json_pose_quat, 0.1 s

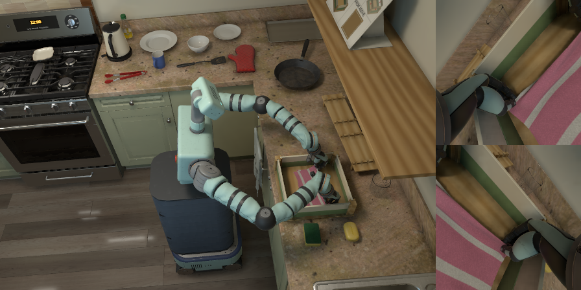R 607 -297 954, -21 0 -98, 98 -2 -21, 0, tips 13 37 102, 18 46 104, 4 46 104. L 610 -94 956, -20 1 -98, -98 2 21, 0, tips 14 -39 102, 20 -47 105, 4 -45 103. Base. Camera 154 -1159 2421, -1 65 -76, 100 -6 -7
{"right": {"position": [0.607, -0.297, 0.954], "rotation": [0.074, -0.709, -0.697, 0.072], "gripper": 0.000, "thumb": [0.013, 0.037, 0.102], "index": [0.018, 0.046, 0.104], "middle": [0.004, 0.046, 0.104]}, "left": {"position": [0.610, -0.094, 0.956], "rotation": [0.070, 0.696, -0.710, -0.075], "gripper": 0.000, "thumb": [0.014, -0.039, 0.102], "index": [0.020, -0.047, 0.105], "middle": [0.004, -0.045, 0.103]}, "base": [0.000, 0.000, 0.000]}

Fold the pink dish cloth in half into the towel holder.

{"right": {"position": [0.616, -0.297, 0.950], "rotation": [0.072, -0.710, -0.698, 0.070], "thumb": [0.015, 0.053, 0.095], "index": [0.016, 0.034, 0.098], "middle": [0.004, 0.041, 0.102]}, "left": {"position": [0.620, -0.094, 0.951], "rotation": [0.068, 0.697, -0.710, -0.073], "thumb": [0.016, -0.055, 0.094], "index": [0.017, -0.033, 0.099], "middle": [0.004, -0.040, 0.101]}}
